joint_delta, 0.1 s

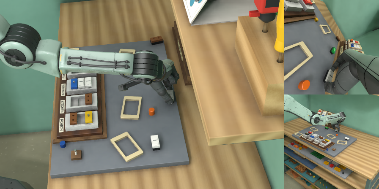R joints 19 43 43 41 -71 -109, 786 -111 47, 36 -10 -93, 27 96 0, 22, tips 19 27 148, 20 85 149, 8 53 83, -13 48 74. Torso joints 687. Camera 460 -1171 1071, 16 72 -68, 96 -26 -5

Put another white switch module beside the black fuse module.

R497474590487452545485t501511498i501490498m500500496r500500497
